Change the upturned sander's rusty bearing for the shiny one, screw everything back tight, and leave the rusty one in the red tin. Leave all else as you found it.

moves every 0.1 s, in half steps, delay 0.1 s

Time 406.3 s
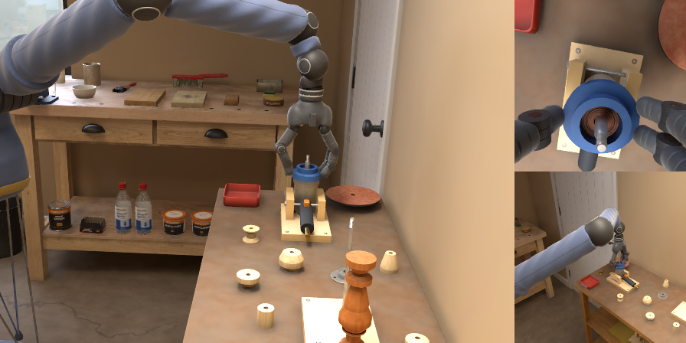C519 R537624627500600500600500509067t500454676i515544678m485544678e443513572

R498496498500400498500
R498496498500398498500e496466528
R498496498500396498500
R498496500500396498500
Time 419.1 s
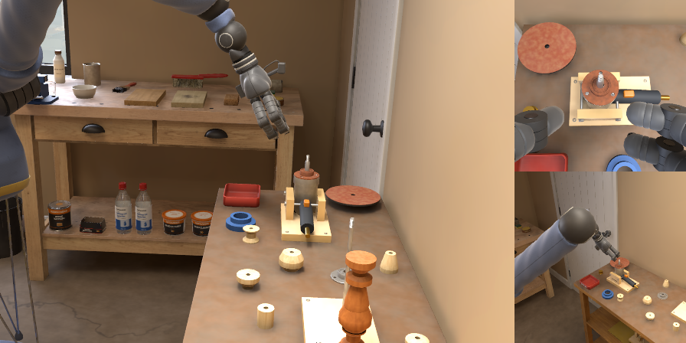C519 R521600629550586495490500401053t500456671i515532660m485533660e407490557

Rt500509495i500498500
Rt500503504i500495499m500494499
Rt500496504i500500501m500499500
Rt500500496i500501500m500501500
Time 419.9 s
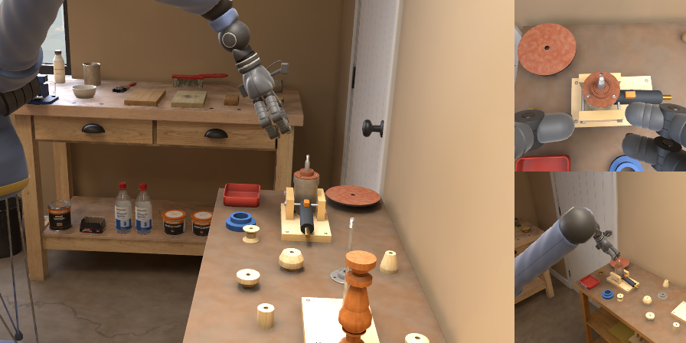C519 R523601629547588495487502401041t500466660i515530660m485530660e408491558

R543512498514526528500t500501499i500502501m500502501
R539508497514528530500
R535508497512530532500t500499500
R531514496510532532500i500501500m500501500
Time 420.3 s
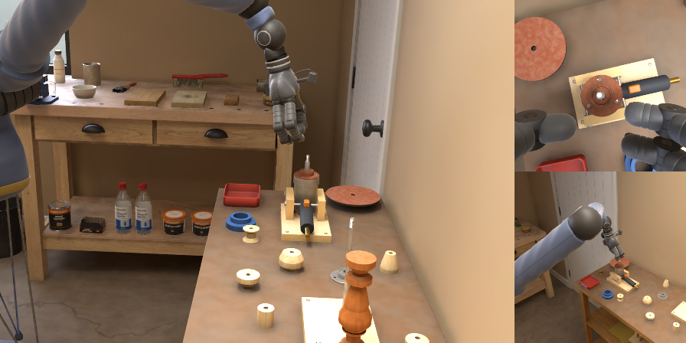C519 R532605628527596497467507406040t500468659i515530660m485530660e421495564

R529522498508530531500
R523536497506528529500
R514548498505524523500
R504554499502514512500
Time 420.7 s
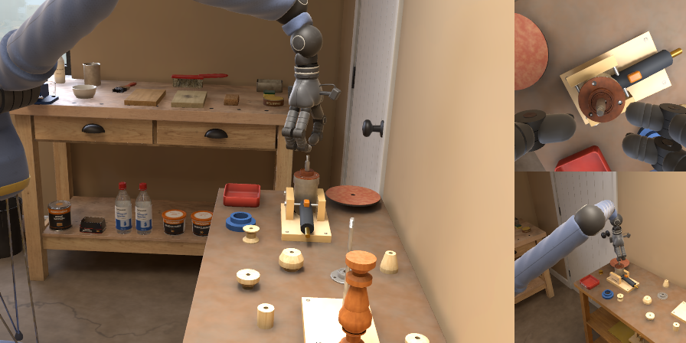C519 R537612627504600500446502416040t500468658i515531660m485531660e435500575

R498552498
R496546499500500500500
R496538501
R498528502
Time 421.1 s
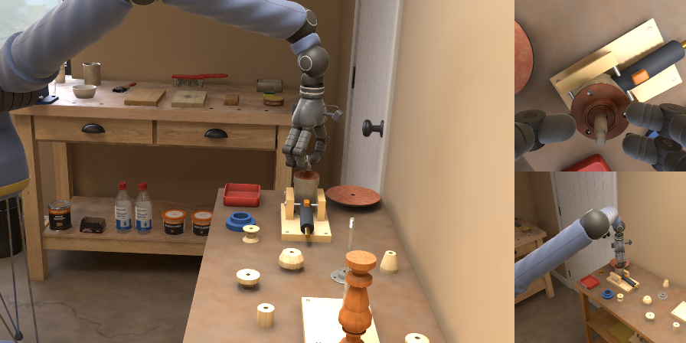C519 R537623627500600500443500418041t500468658i515531660m485531660e442506576

R498520500
hold
R496498499
hold
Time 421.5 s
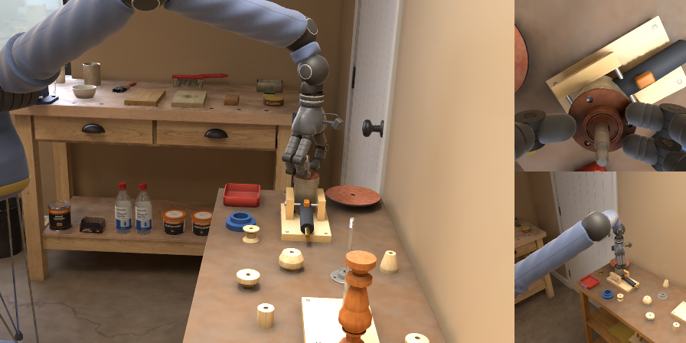C519 R538627627500600500443500418040t500468658i515531660m485531660e443509576

hold
Rt500506500i500495500m500495500
hold
Ri500495500m500495500
Rt500503500i500495500m500495500
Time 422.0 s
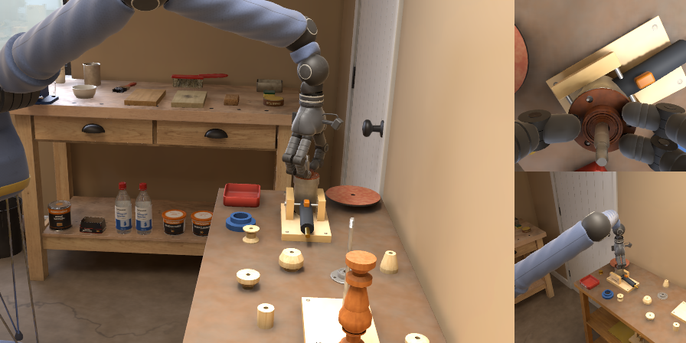C519 R538627627500600500443500418032t500472658i515527660m485527660e443509576

Rt500497500i500495500m500495500
Ri500495500m500495500
Rt500500499i500499499m500499499
Rt500506498i500497498m500497498
Rt500511496i500494497m500494497
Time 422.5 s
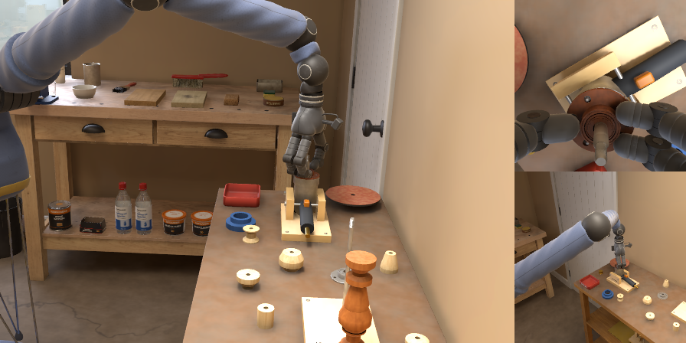C519 R537627627500600500443500418029t500471658i515522660m485523660e443509575

Rt500510496i500493497m500493497
R496490499t500511496i500491497m500491497
R496468499t500510496i500490496m500490496
R496442499
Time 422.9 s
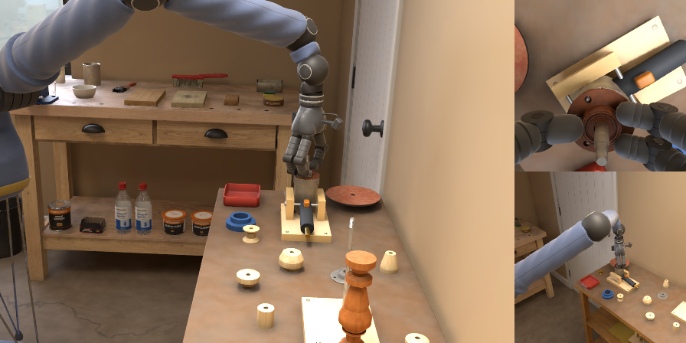C519 R537627627500600500443500418026t500474657i515523660m485523660e443509576

R494414501499500496500
R487406504499498490500
R470432514499496482500e453466475
R455470522500496474500e448484452
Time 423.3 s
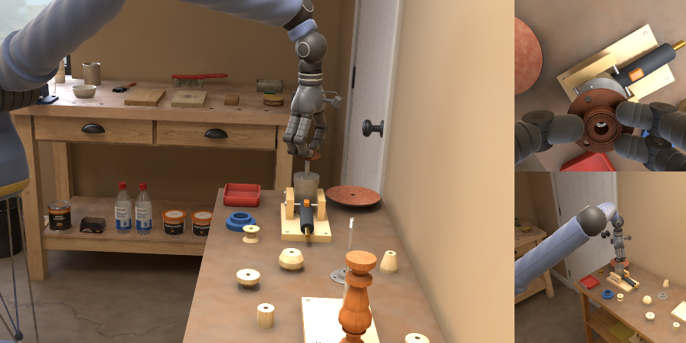C519 R537612628504600500443502418026t500475658i515522660m485523660e437500576

R444496528498496467500
R437508532497494465500
R424518540497490465500
R412526548497486467500
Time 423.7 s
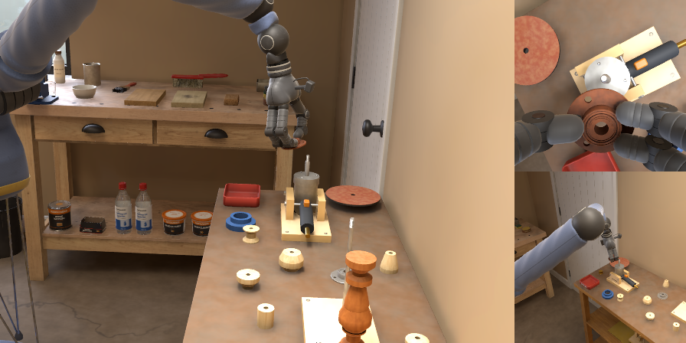C519 R528609633523597498447511416026t500475658i515522660m485523660e424498564

R406534551497482477500
R406538551495480489500
R406540551496480497500
R406540553498480502500
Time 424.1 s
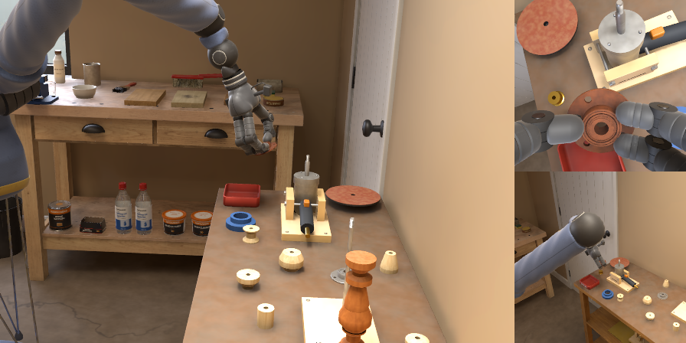C519 R508616644544590500462518409026t500475658i515522660m485523660e418498558

R410534550500484502500
R417530545500490498500
R432522535500494498500
R452514528500496498500
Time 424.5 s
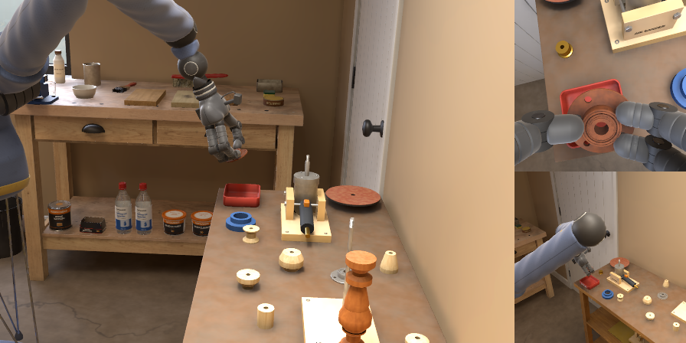C519 R490625655545589503473517405026t500475658i515522660m485523660e421499560

R472506514500498498500
hold
R496496499
hold
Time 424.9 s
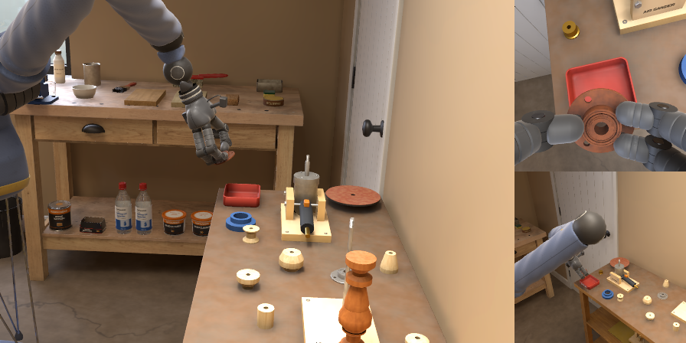C519 R484627658546589504475517405026t500475658i515522660m485523660e423500562

R498496502
R507504505
R523516507e523516509
R543528512498500502500
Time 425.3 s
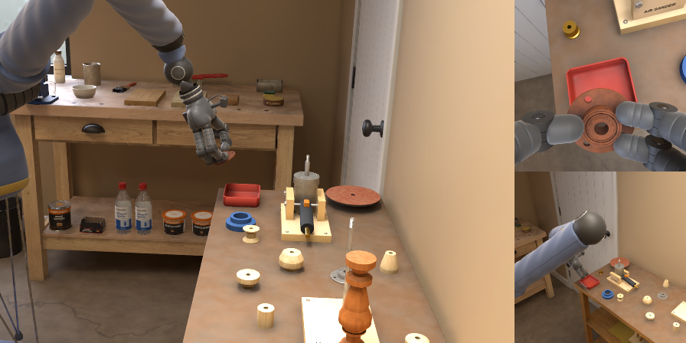C519 R484628659546589504475517405026t500475658i515522660m485523660e424500562

R558536518
R556544518498500502500
R541550512
R521552507500500500500
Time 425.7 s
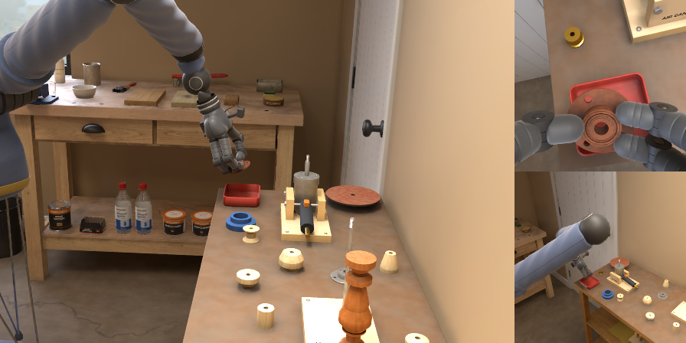C519 R496636662544590503474515405026t500475658i515522660m485523660e435507567

R506550503
R500544502
R498538500
R496530499
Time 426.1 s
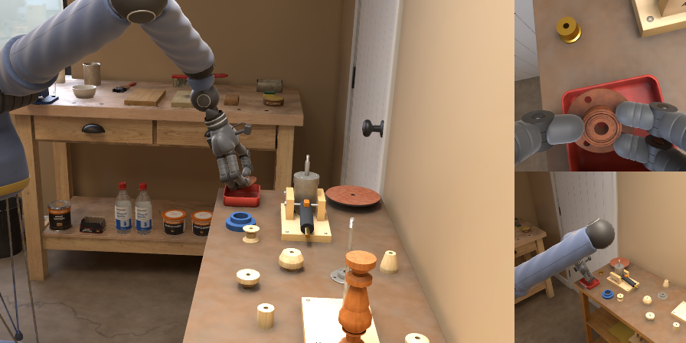C519 R499648663544590503474515405026t500475658i515522660m485523660e442515569

R496520499
R496512501
hold
hold
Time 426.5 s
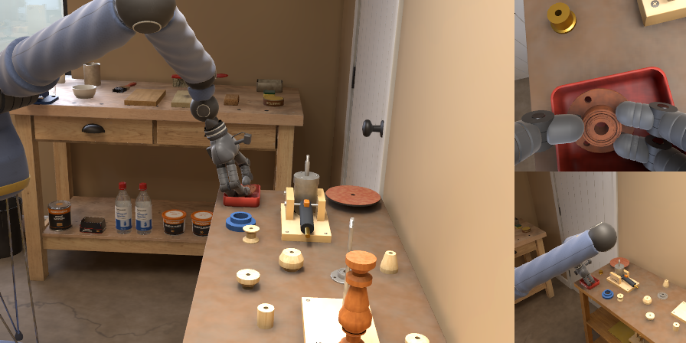C519 R499653663544590503474515405026t500475658i515522660m485523660e445519569

Rt500508497
Rt500504499i500495498m500495498
R498494500500498500500t500499500i500501500m500501500
Rt500498500i500502500m500502500
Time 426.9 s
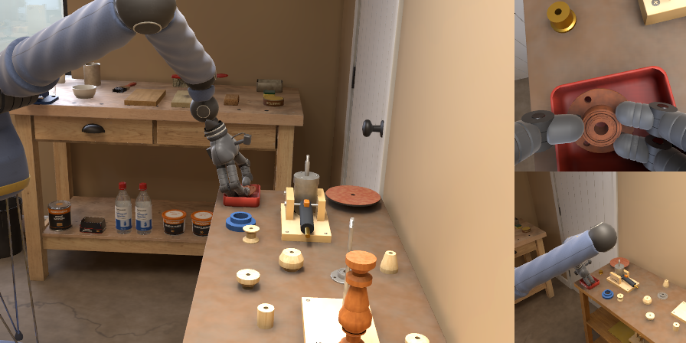C519 R499654663544590503474515405026t500474658i515522660m485523660e445520569

R498494500500500500500t500497499i500503500m500503500
Rt500496500i500506500m500505500
R498494502
R496474501
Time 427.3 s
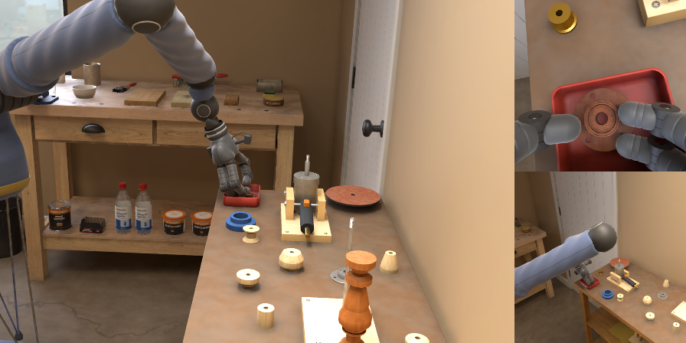C519 R499653663544590503475515404032t500471658i515525660m485526660e445519569

R496450499
R499424492
R504408482498502498500
R514412458
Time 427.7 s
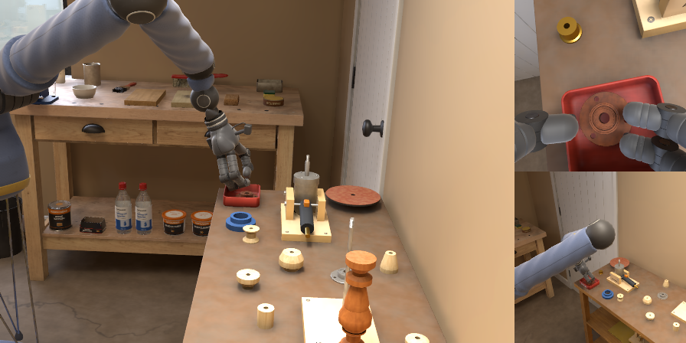C519 R499644662544590503475515404036t500470658i515529660m485529660e440513568

R523426435498502498500
R532442416496504497500
R535454410495504495500
R537464408495504495500e444476470
